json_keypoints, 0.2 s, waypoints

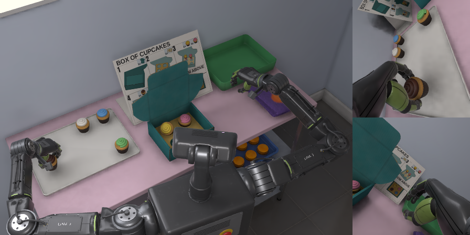R 504 -384 208, 40 13 -91, 87 27 42, 22, tips 15 28 125, 24 65 125, 6 65 126, -10 40 66, -21 39 59. L 530 412 73, 18 17 -97, -56 83 4, 53, tips 15 -12 124, 23 -80 126, 6 -79 126, -10 -41 62, -21 -40 56. Base. Camera -599 313 1422, 63 -24 -74, -37 -93 -1
{"right": {"points": [455.0, -399.1, 316.3, 485.4, -389.6, 198.8, 521.6, -378.5, 216.5], "thumb": [15.1, 28.2, 124.5], "index": [23.7, 64.9, 125.4], "middle": [6.0, 65.1, 125.6], "ring": [-10.0, 39.7, 66.0], "little": [-21.3, 39.2, 59.1]}, "left": {"points": [508.6, 391.6, 189.1, 510.0, 441.7, 74.2, 550.8, 381.8, 71.4], "thumb": [15.0, -11.9, 124.5], "index": [23.4, -79.7, 125.8], "middle": [6.1, -79.1, 125.6], "ring": [-9.8, -40.6, 61.8], "little": [-21.4, -39.8, 56.0]}, "base": [0.0, 0.0, 0.000]}

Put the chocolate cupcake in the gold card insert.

{"right": {"points": [454.9, -399.5, 316.2, 485.2, -390.0, 198.5, 521.8, -378.7, 216.5], "index": [23.7, 65.4, 124.6], "ring": [-10.0, 39.8, 65.9], "little": [-21.1, 39.2, 59.0]}, "left": {"points": [503.4, 343.6, 201.0, 508.3, 387.5, 85.9, 540.5, 340.7, 83.4], "thumb": [15.0, -15.9, 124.5], "index": [23.3, -77.5, 125.7], "middle": [6.1, -76.8, 125.5], "ring": [-9.9, -40.7, 62.0], "little": [-21.1, -39.5, 56.1]}}
